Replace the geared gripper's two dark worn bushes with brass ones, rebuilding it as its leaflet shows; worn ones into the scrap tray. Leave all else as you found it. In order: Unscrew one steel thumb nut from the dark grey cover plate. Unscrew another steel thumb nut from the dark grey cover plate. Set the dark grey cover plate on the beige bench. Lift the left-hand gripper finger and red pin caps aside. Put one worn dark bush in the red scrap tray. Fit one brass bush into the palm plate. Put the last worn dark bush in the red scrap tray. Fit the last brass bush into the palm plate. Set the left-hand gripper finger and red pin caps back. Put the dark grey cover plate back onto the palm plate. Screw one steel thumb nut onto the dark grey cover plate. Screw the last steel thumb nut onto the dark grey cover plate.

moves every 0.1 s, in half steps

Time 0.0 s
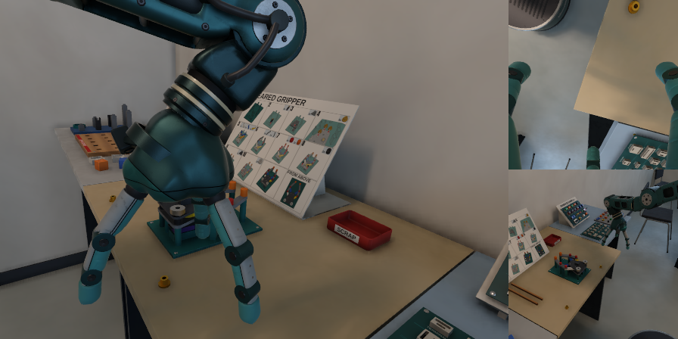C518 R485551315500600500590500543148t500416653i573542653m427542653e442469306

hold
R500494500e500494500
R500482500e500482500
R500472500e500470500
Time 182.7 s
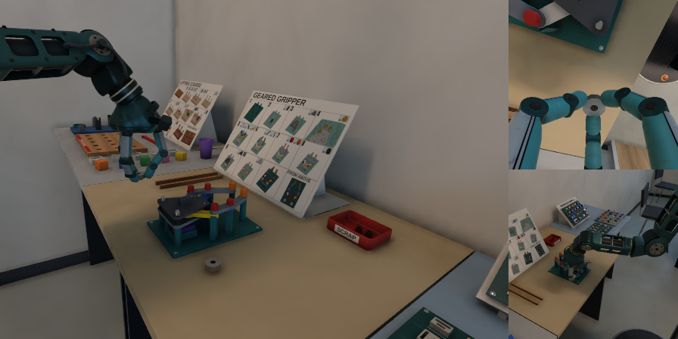C518 R445556398500600501410501456020t500483652i516509652m483510652e397496332

R575500435498470499500
R560508447498476499500
R541512465
R522512481
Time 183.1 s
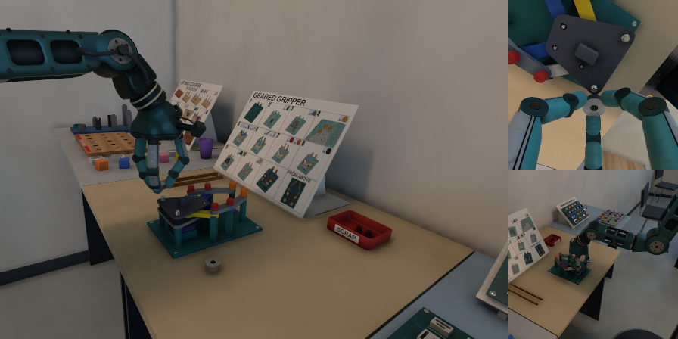C518 R458557387500600500418500442020t500483652i516509652m483510652e400497327

hold
hold
R500500500
hold
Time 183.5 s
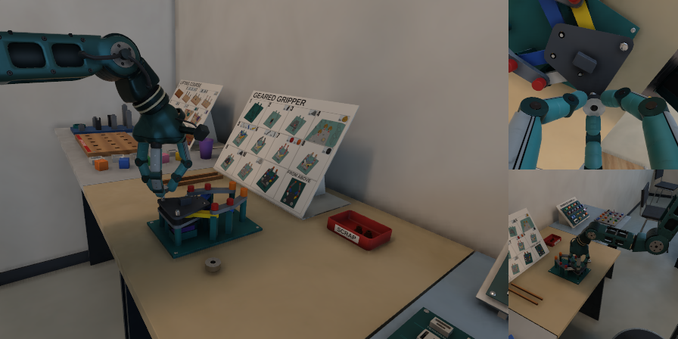C518 R459558386500600500418501442020t500483652i516509652m483510652e400497327

R501502498
R504504501
R504508501
R503512502
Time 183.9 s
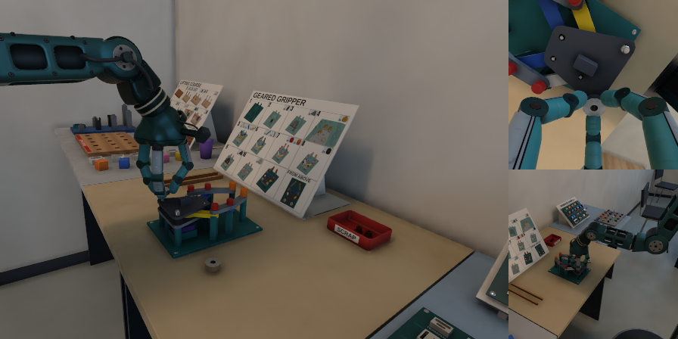C518 R460559386500600500418500442020t500483652i516509652m483510652e400497327

R500510500
R500504500501502498500
R501502498501522498500
R501500498500558500500
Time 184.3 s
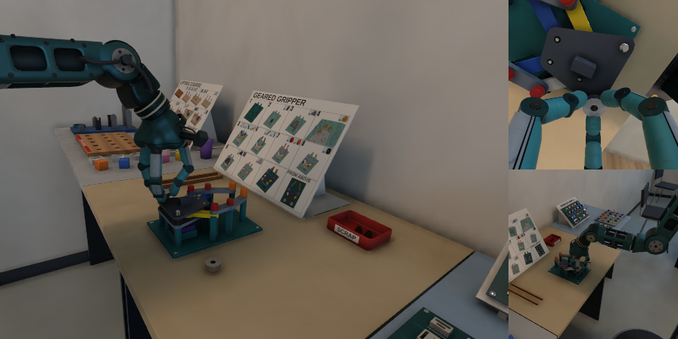C518 R460560386501600501412501452020t500483652i516509652m483510652e400497327

R499500497501586503500
R500500500500600500500
R500500500500608500500
R500500500500610500500
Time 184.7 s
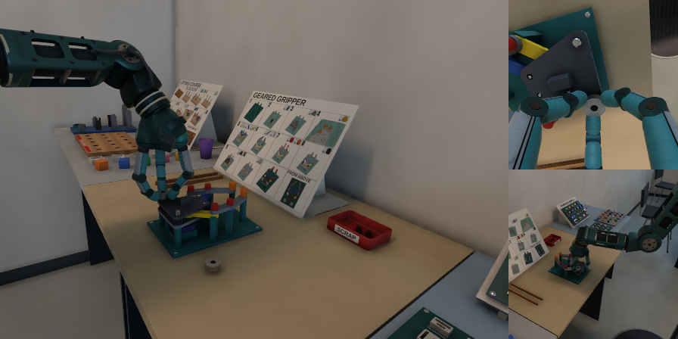C518 R460560386501600501403500524020t500483652i516509652m483510652e403495335

R502500501500608500500
R502500501500608500500
R502500501500610500500
R502500501501610503500
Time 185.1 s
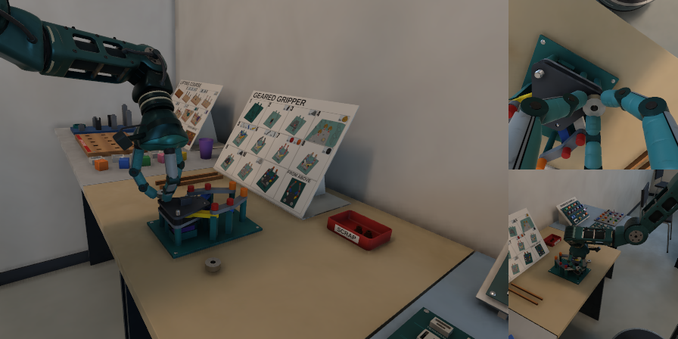C518 R460560386502600501449500586020t500483652i516509652m483510652e411488347

R502500501501608503500
R503500502502608501500
R503498502502610501500
R504498501502610501500
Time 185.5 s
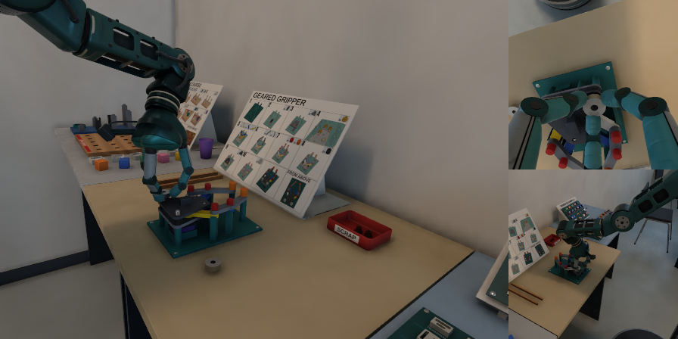C518 R459560386502600500525500597020t500483652i517510652m483510652e423478356

R504500501503610502500
R504500501503610502500
R504500501503610502500
R504500501503610499500
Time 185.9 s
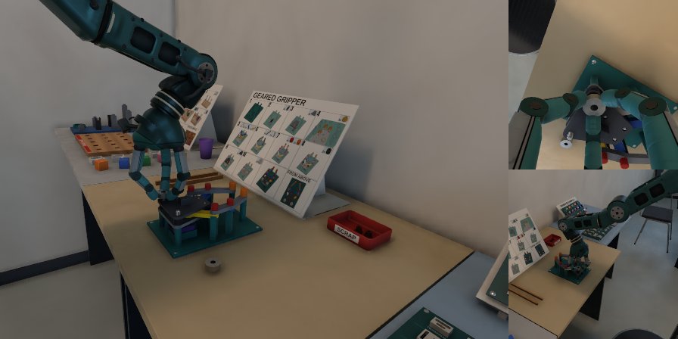C518 R459560386501600499586500551020t500483652i517510652m484510652e431472356

R504500501503610499500
R506500499504610501500
R506502499506612499500
R506502499504612498500
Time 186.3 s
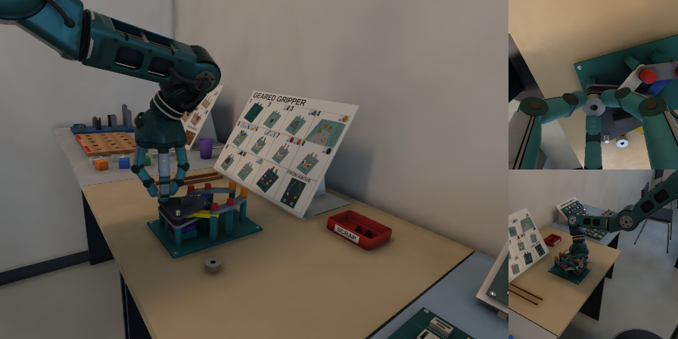C518 R459560386501600499597499474020t500483652i516510652m484509652e427482344

R506502499503612499500
R506502499504610501500
R504502498504610498500
R504502498504612498500
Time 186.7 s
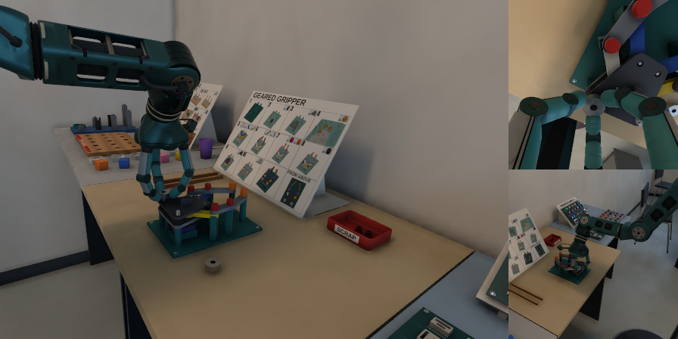C518 R459560386500600499558499418020t500482652i516509651m484509652e417491334

R502500497504612498500
R502500497502610497500
R502500497502608497500
R502500497502604497500i484491491
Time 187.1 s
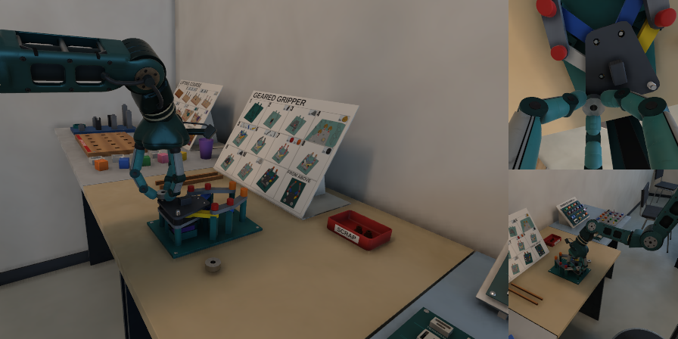C518 R460561386500600499473499404020t500482652i516509651m484510652e406496327

R502500497502594497500
R503500499502560497500
R503500499502524497500
hold
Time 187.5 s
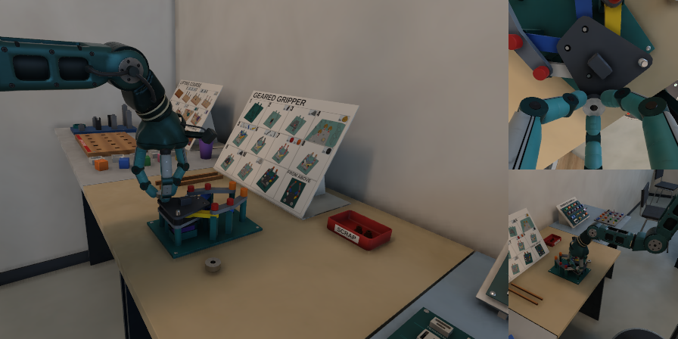C518 R460561386500600500441501419020t500483652i516509651m483510652e402497326

hold
Rt500512494i487492493m515491492
R501496498t500505498i495497498m506496497
R499494497500498500500t500499500i501500500m499500500
R497492498500490500500t500499500
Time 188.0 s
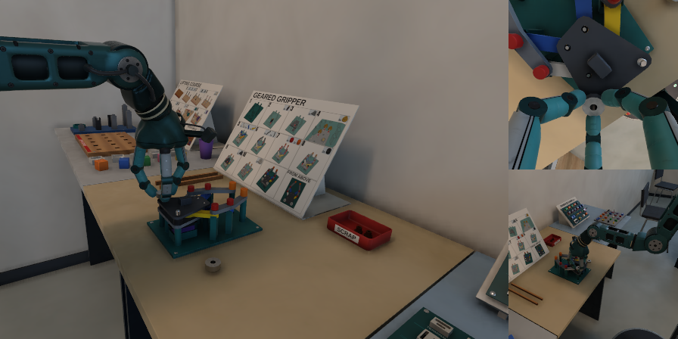C518 R459560386501600500442501419024t500480653i518510652m482510652e401497326

R497494498500458500500t500499500i501501500m499501500
R498498499500424500500t500499500i502501500m498501500
R500500500500404500500t500498499i503502500m497502500
R500500500500396500500i501501500m498501500
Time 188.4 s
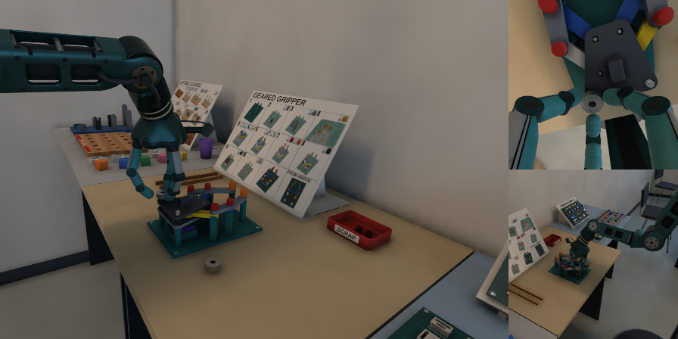C518 R459560386501600500493500400029t500477653i520511652m480512652e405496327

R502498501500392500500
R502498501500392500500
R502498501500392500500t500499500
R503500499500392500500i501500500
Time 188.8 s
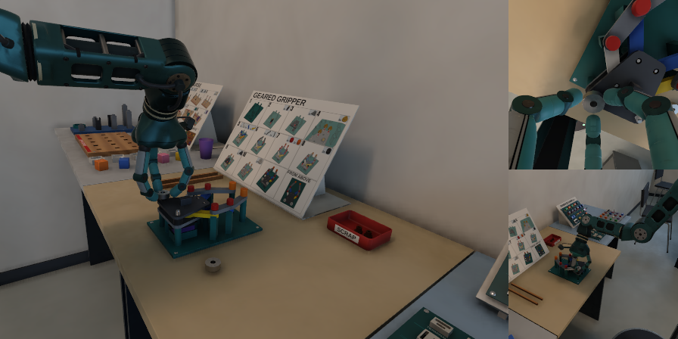C518 R459560386501600501566500425030t500476652i520511652m479512652e416492333

R502500501500392500500
R502500501497394501500
R502498501497394501500i501501500
R500498500498394499500
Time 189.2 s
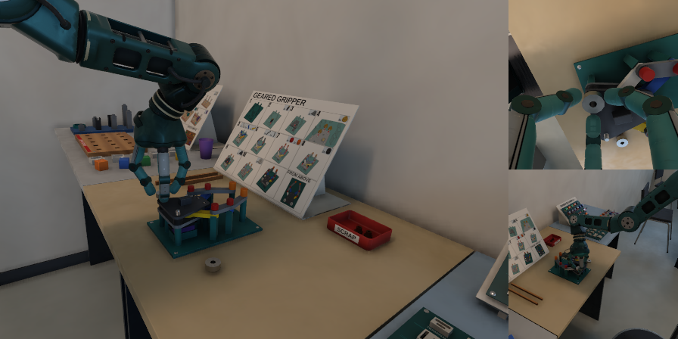C518 R459560386501600501600499494031t500476652i521512652m479512652e427483343

R499498502498392499500
R499500502498392499500
R499498502498394499500
R499500502498394499500
